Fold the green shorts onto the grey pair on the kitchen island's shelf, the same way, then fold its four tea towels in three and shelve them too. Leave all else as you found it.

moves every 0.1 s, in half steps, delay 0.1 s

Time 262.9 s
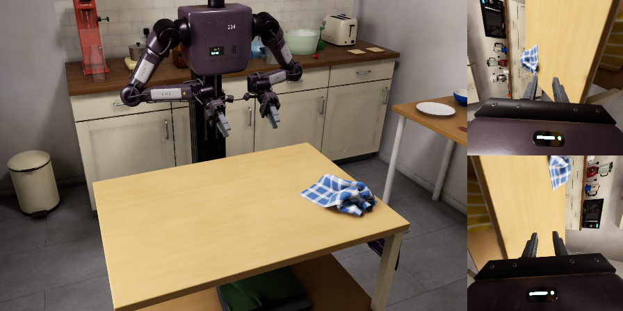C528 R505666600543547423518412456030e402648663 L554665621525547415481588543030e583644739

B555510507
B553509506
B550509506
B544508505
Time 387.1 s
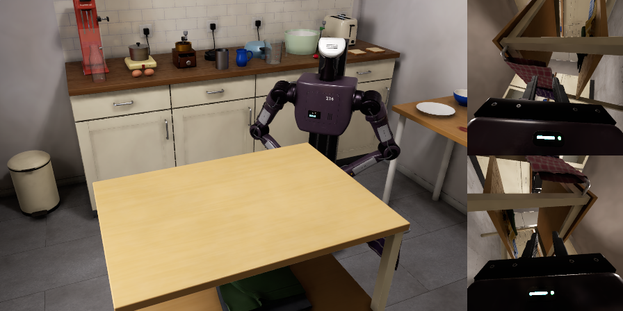C528 R576767681478464409516407533029e557743790 L619767660441464428484593467030e717743712

B505567418
B505566419
B505565421
B505563424
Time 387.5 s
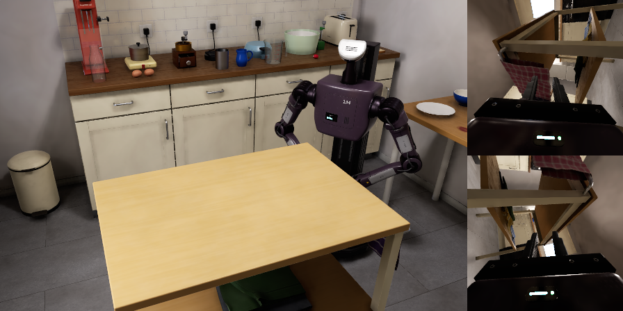C528 R584767682459464416523407529029e594743792 L621767652427464442477593471030e729743677

B504560427
B504557430
B504554433
B503551437
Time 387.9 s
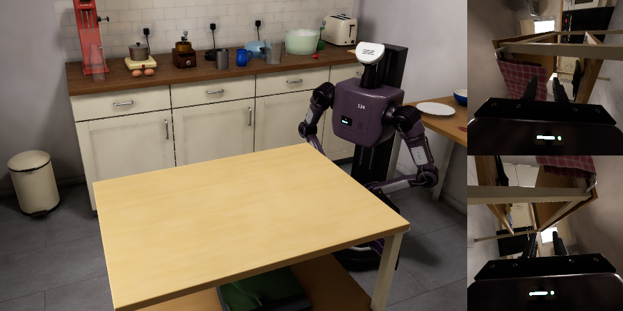C528 R592767681441464428529407523029e625743787 L621767644416464460471593477030e732743645

B502547442
B502543448
B502539453
B501534459
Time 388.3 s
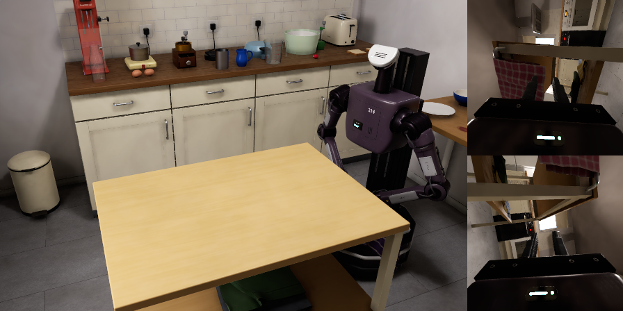C528 R598767680429464440533407517029e648743779 L619767637410464477467593483030e729743621

B501529465
B501524471
B500519477
B500513484
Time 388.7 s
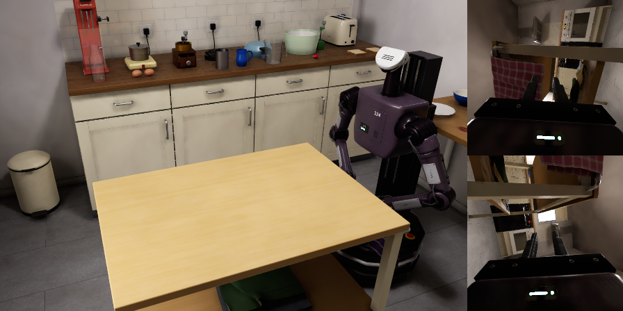C528 R601767678424464446534407514029e660743772 L618767634408464485466593486030e726743608

B500507491
B500504497
B500511500
B500525500
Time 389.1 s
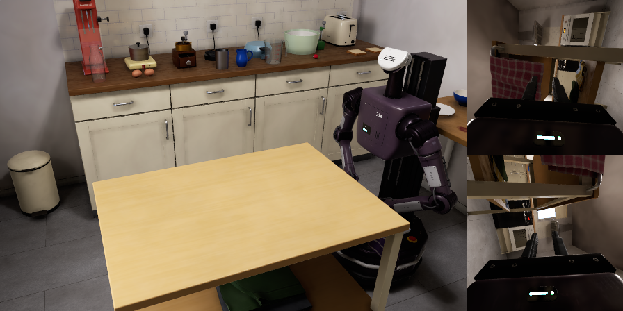C528 R602767678422464448534407513029e662743770 L618767633408464487465593487030e726743604

B500539500
B500550500
B500555500
B500555499
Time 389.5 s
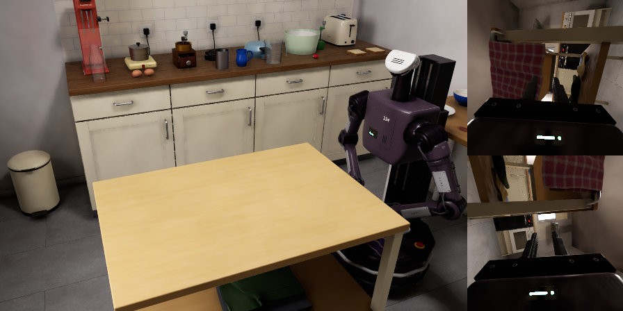C528 R608767660422464448534407513029e669743750 L625767616408464487465593487030e734743585

B500551499
B500543500
B500531500
B500516500
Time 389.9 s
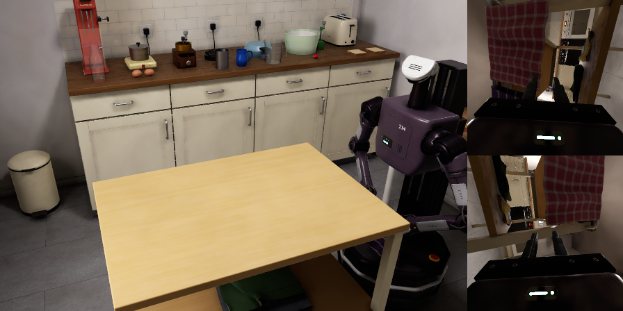C528 R616767639422464448534407513029e676743732 L633767595408464487465593487030e740743567

hold
hold
hold
hold
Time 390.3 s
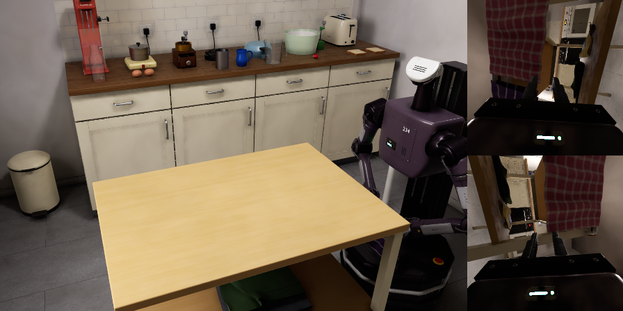C528 R616767639422464448534407513029e677743732 L633767595408464487465593487030e740743566

hold
hold
R500498500499500502500 L500498500499500502500
R496496498497500507500 L497496497497500507500
